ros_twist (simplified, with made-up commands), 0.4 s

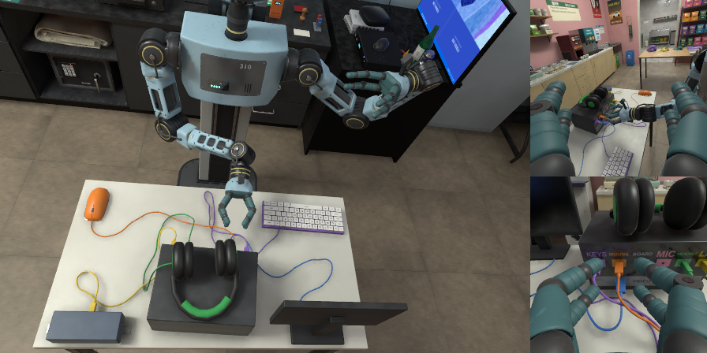R 521 43 140, 96 -5 -27, -5 -100 0, 33, tips 18 -25 131, 19 24 131, -19 26 131, -19 -31 131. L 295 344 483, 40 -92 -7, -91 -39 -14, 112, tips 19 66 131, 19 -66 131, -19 -66 131, -19 66 131. Base. Camera 991 -38 1084, -56 15 -82, 2 99 17

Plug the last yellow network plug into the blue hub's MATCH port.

right_twist: {linear: {x: -0.075, y: 0.005, z: 0.123}, angular: {x: 0.00, y: 0.00, z: -0.01}}
right_gripper: {position: 0.033}
right_thumb: {thumb_x: 0.000, thumb_y: 0.000, thumb_z: 0.000}
right_index: {index_x: 0.000, index_y: 0.000, index_z: 0.000}
right_middle: {middle_x: 0.000, middle_y: 0.000, middle_z: 0.000}
right_ring: {ring_x: 0.000, ring_y: 0.003, ring_z: 0.000}
left_twist: {linear: {x: 0.000, y: 0.000, z: 0.000}, angular: {x: 0.00, y: 0.00, z: 0.00}}
left_gripper: {position: 0.112}
left_thumb: {thumb_x: 0.000, thumb_y: 0.000, thumb_z: 0.000}
left_index: {index_x: 0.000, index_y: 0.000, index_z: 0.000}
left_middle: {middle_x: 0.000, middle_y: 0.000, middle_z: 0.000}
left_ring: {ring_x: 0.000, ring_y: 0.000, ring_z: 0.000}
cmd_vel: {linear: {x: 0.000, y: 0.000}, angular: {z: 0.000}}
